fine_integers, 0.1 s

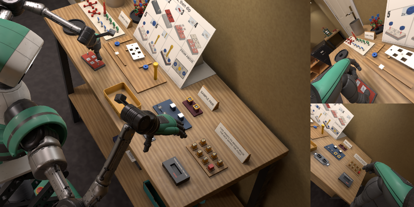R 365 -472 261, 0 0 -100, 100 0 0, 96, tips 15 -12 123, 21 106 124, 4 106 125, -13 107 122, -28 104 102. L 549 204 40, 14 -8 -99, -49 -87 0, 41, tips 15 -8 117, 15 -86 118, 7 -43 74, -10 -40 66, -21 -39 58. Base. Camera -129 -1064 1292, 41 52 -75, 79 -61 1
36499,-47175,26123,-22211,-22206,12,9600,1494,-1202,12307,2112,10564,12424,394,10633,12532,-1255,10668,12163,-2816,10435,10223,54870,20369,3982,29957,-7777,2451,4129,1481,-815,11704,1464,-8552,11814,653,-4337,7380,-1022,-3995,6579,-2134,-3893,5797,0,0,0

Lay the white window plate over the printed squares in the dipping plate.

36493,-47177,26155,-22214,-22211,3,9600,1492,-1200,12307,2113,10562,12425,393,10631,12533,-1256,10666,12164,-2816,10434,10224,58576,18953,4447,28035,-12362,2390,4132,1493,-786,11697,1468,-8544,11820,654,-4337,7450,-1025,-3996,6607,-2068,-3899,5938,2,-9,-2
